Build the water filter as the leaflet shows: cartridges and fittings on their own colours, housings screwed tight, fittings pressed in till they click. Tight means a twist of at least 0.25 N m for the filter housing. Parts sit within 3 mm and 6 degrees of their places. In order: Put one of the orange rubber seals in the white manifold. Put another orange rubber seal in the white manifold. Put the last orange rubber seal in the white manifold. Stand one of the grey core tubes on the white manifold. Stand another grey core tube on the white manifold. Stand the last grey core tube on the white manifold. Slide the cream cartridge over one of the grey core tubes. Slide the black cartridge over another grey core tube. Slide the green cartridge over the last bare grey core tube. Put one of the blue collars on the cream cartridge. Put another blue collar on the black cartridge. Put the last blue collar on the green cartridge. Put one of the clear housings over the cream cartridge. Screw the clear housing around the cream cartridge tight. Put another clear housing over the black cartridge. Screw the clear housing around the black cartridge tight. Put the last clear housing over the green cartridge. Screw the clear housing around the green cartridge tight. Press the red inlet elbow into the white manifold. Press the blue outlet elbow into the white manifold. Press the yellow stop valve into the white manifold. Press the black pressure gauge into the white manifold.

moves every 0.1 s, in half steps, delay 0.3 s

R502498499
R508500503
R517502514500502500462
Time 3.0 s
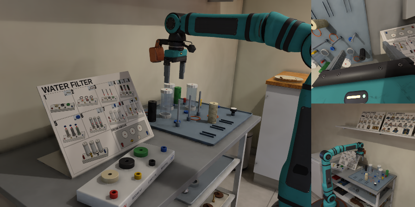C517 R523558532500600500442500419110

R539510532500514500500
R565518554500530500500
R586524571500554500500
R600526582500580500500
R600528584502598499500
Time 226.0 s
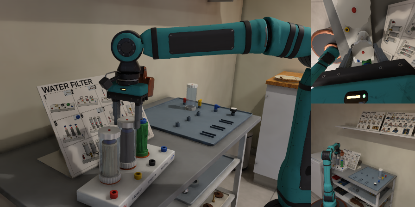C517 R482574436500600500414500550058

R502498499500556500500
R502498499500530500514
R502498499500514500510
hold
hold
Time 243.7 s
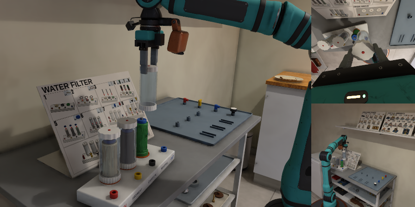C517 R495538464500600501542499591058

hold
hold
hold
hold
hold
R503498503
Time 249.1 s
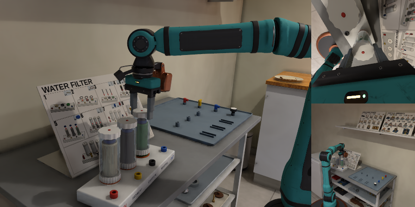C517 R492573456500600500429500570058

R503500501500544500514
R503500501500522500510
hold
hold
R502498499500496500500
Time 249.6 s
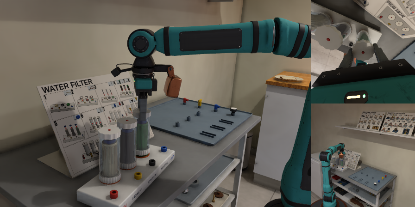C517 R492573456500600500489500599061

R502498499500472500500
R502498499500444500500
R503498501500410500500
R503498501500388500500
R503498501500374500500
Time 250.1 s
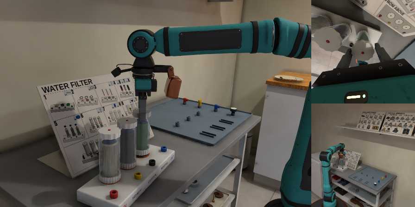C517 R492574456501600500489500599068

R502498499500370500500
R502496499500370500500
R502498499501370502500
R502498499499370503500
R503498501498370501500
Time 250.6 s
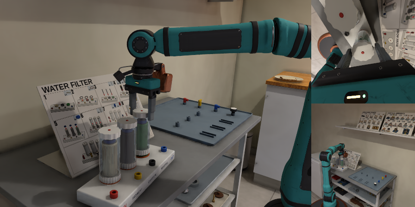C517 R492574456501600500417501557068

R503496501500370500500
R503498501500372500500
R504498498501372502500
R504498498500372500500
R502496499500370500500
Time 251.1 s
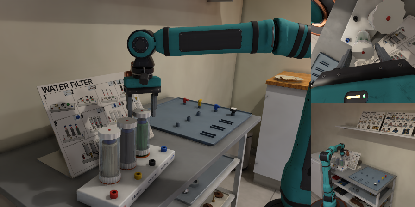C517 R492574456501600500409501458068

R503498501498370501500
R503498501498370501500
R503498501498370501500
R502498499500370500500
R502498499500370500500
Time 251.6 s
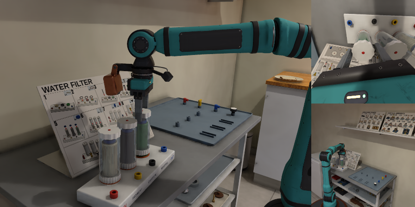C517 R492573456500600501489501401068

R502498499500372500500
R503496501500376500500
R503498501500394500500
R503498501500418500500
R502498499500452500500
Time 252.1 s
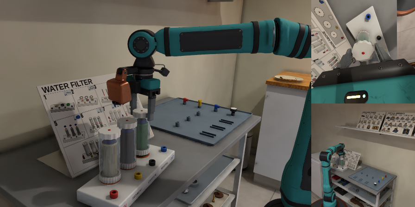C517 R492574456500600500580500440068

hold
hold
hold
R502496499500502500484
R501496497500506500500
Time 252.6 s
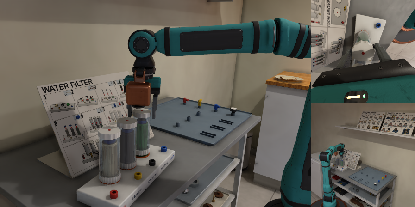C517 R492574456500600500600500494068

R501496497500526500500
R501496497498554501500
R501496497498588501500
R501496497500610500500
R501496497500622500500
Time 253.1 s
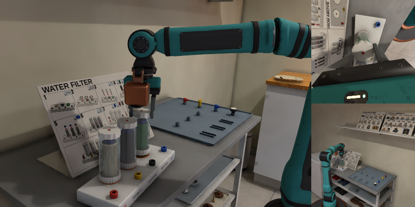C517 R492573456500600500599500484058

R501496497500626500500
R501496497500626500500
R501496497500626500500
R502496499500626500500
R502496499500626500500
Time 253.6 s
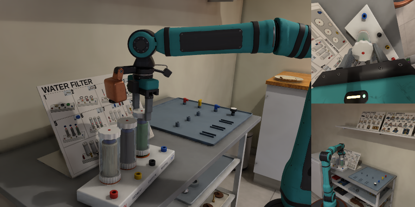C517 R492574456500600500551500414057

R502496499501626502500
R500496500501626502500
R500496500501626502500
R500496500500626500500
R502496499500626500500
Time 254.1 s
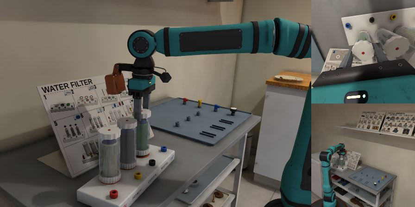C517 R492574456500600500455500410057

R502496499500626500500
R502496499500624500500
R502496499500624500500
R502496499500626500500
R502496499500626500500
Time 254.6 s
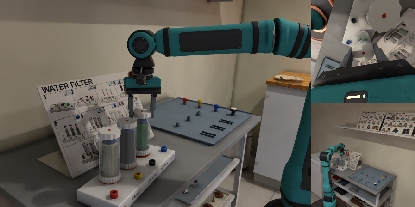C517 R492574456500600500401500489057

R503496501500626500500
R503496501500622500500
R503496501500612500500
R502496499500596500500
R504496498500568500500
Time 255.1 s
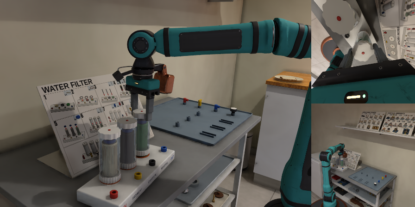C517 R492574456500600500437500578057

R504496498500542500515
R504496498500520500511
hold
hold
R501498502500496500500
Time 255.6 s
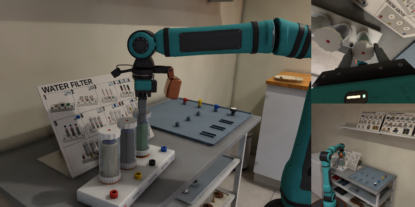C517 R492574456500600500492500600071

R503498501500472500500
R503498501500442500500
R502498499500408500500
R502498499500386500500
R502498499500374500500
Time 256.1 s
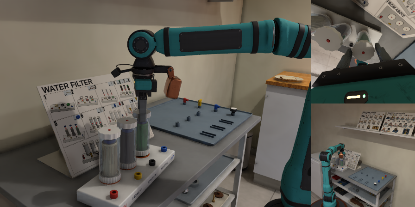C517 R492574456500600500489500599068

R503498501500372500500
R503498501500370500500
R502498499501370502500
R502498499501370502500
R502498499501370502500
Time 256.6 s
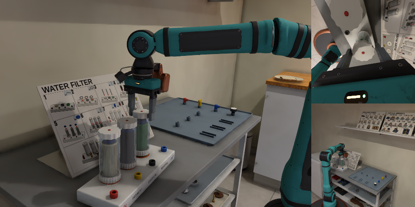C517 R492574456501600500412501547068

R503498501500370500500
R503498501500370500500
R503496501500370500500
R504496498500370500500
R504498498498370501500
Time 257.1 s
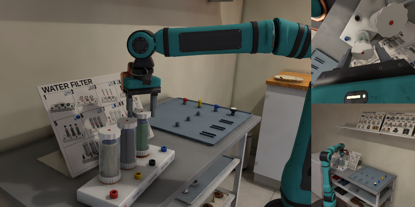C517 R492574456500600500414501448068

R502498499498370501500
R503498501498370501500
R503498501500370500500
R503498501500370500500
R502498499500370500500
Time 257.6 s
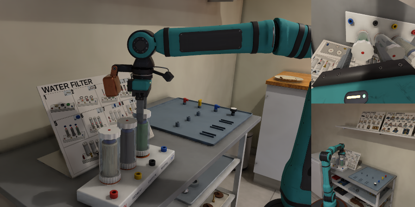C517 R492574456500600500501500400068

R502498499498370501500
R502498499498374501500
R503496501498394501500
R503496501500420500500
R502498499500454500500
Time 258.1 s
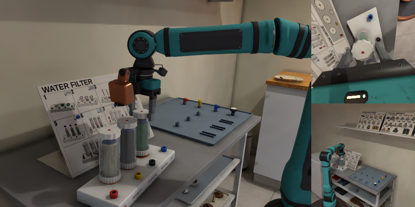C517 R492574456500600500586500450068

R502498499
R502498499500496500500
hold
hold
R503498501500500500483
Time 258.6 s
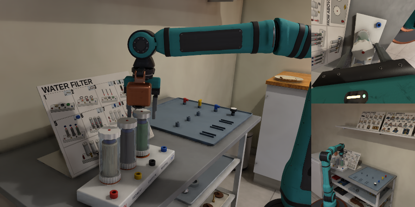C517 R492574456500600500600500495068

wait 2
R502498499
R502498499500514500500
R502498499500540500500
R502498499500572500500
R502498499500600500500
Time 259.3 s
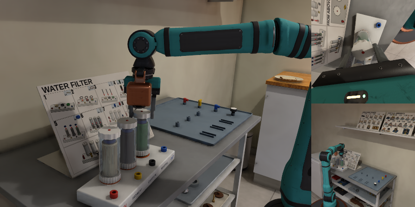C517 R492574456500600500600500495058

R502498499500616500500
R502498499500624500500
R502498499500626500500
R502498499500626500500
R504498498500626500500
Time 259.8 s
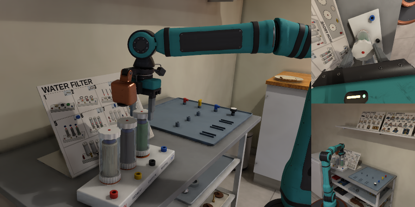C517 R492574456500600500581500441058

R504498498500624500500
R504498498500624500500
R504498498500626500500
R504498498500626500500
R504498498500626500500
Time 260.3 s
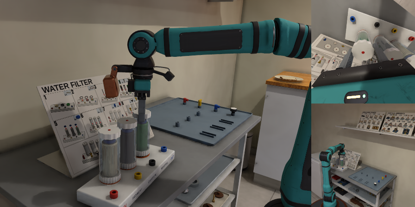C517 R492574456500600500494500400058

R504498498500626500500
R504498498500626500500
R504498498500626500500
R504498498500624500500
R503498497500624500500
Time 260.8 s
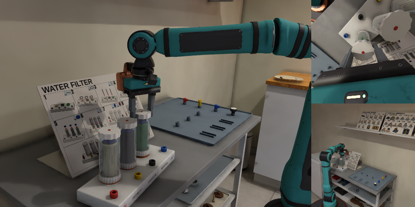C517 R492574456500600500413500451058

R501498497500626500500
R501498497500626500500
R501498497500626500500
R501498497500618500500
R501498497500606500500
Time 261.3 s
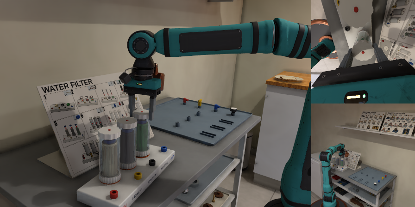C517 R492574456500600500411500546058

R501498497500582500500
R501498497500556500500
R502498499500530500515
R502498499500514500510
hold
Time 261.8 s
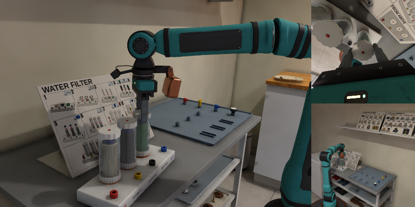C517 R492574456500600500480500598058

R502498499
R502498499500484500500
R502498499500460500500
R502498499500430500500
R503498501500404500500
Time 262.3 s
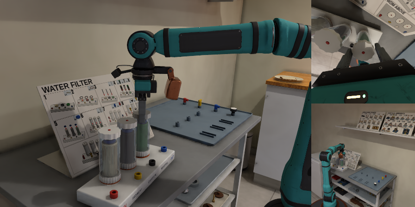C517 R492574456500600500494500600068

R503498501500388500500
R503498501500382500500
R502498499500380500500
R502498499501380502500
R502496499501380502500
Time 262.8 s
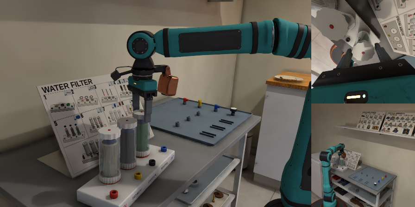C517 R492574456501600500442500581068

R504496500500380500500
R503498501500380500500
R502498499500380500500
R502498499498380501500
R504498498498380501500
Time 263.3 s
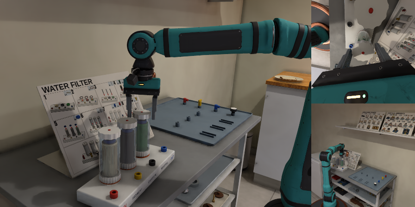C517 R492574456500600501400500499068

R503498501498380501500
R503498501501380502500
R503496501501380502500
R502498499500380500500
R502498499500380500500
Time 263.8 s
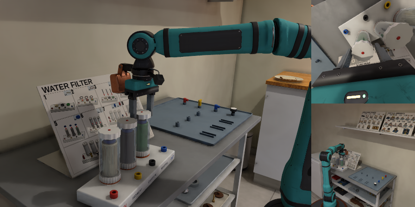C517 R492574456500600500443500418068

R502498499500380500500
R503496501498380501500
R503496501498380501500
R503498501500380500500
R502498499500380500500
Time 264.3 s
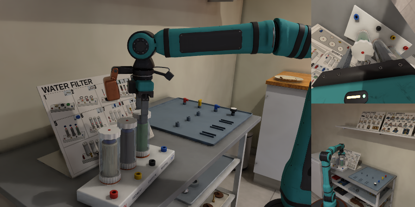C517 R492574456500600501534501406068

R502498499500392500500
R502498499499412498500
R502498499500442500500
R502498499500470500500
hold
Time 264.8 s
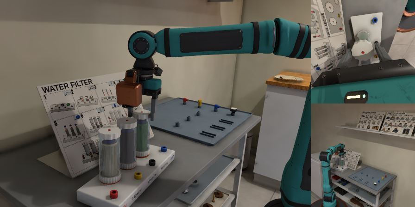C517 R492574456499600500596501472068

hold
hold
R503498501500500500482
hold
hold
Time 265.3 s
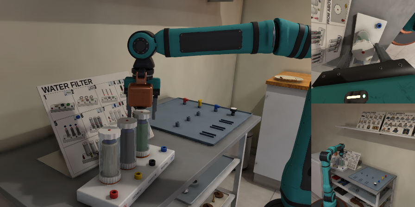C517 R492574456500600500600500499068

hold
R503498501500514500500
R503498501500540500500
R503498501500570500500
R503498501500596500500
R503498501500612500500
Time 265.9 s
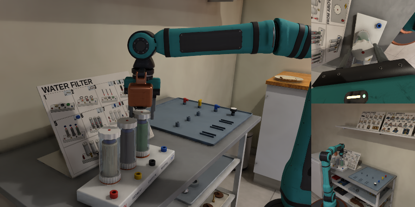C517 R492574456500600500600500497058

R503498501500620500500
R503498501500620500500
R503498501500620500500
R504498500500620500500
R504498500500620500500
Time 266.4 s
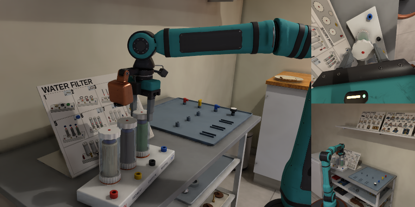C517 R492574456500600500572500431058

R504498500500620500500
R504498500500620500500
R504498500500620500500
R504498498500620500500
R504498498500622500500
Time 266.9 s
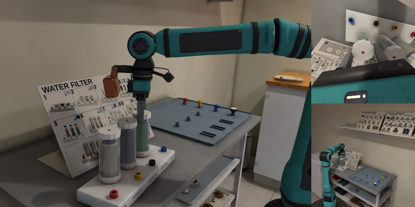C517 R492575456500600500485500401058

R504498498500622500500
R504498498500620500500
R504498498500620500500
R504498498500620500500
R504498498500620500500
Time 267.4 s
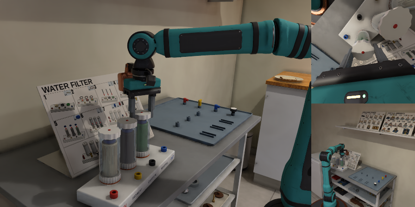C517 R492575456500600500410500456058

R504498498500614500500
R502498499500602500500
R501498497500582500500
R501498497500560500500
R501498497500540500500
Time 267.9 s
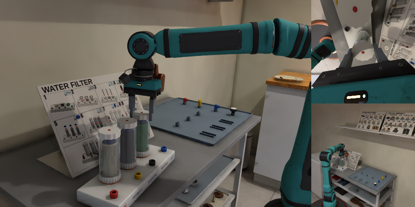C517 R492575456500600500412500547058

R502498499500528500500
R502498499500518500500
hold
hold
hold
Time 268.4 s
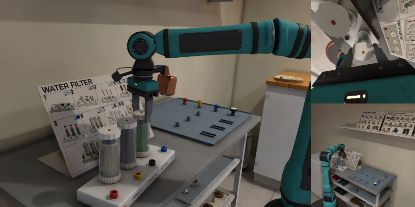C517 R492575456501600500442500581058

R502498499498504501514
R502498499498504501511
hold
hold
R502490499
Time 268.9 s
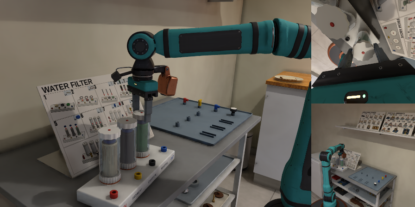C517 R492575456500600500445500583071

R503476501
R505456506
R510436517
R520438548500500500466
R533460590500502500500
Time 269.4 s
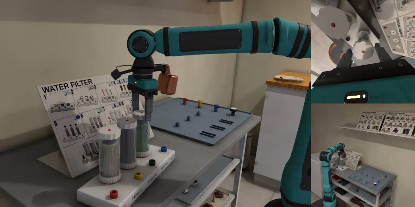C517 R492573456500600500446501584068

R545492627500506500500
R551514644499512503500
R553524647500518504500
R553528647500524504500
R551528648500528504500
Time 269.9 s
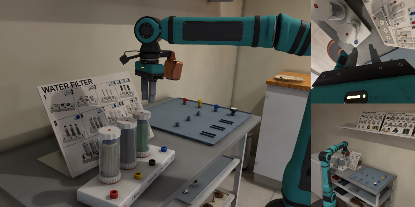C517 R497564473500600499448501585034

R552530650500532504500
R552530650501536506500
R552530650501538506500
R551530648501540506500
R551530648501542506500
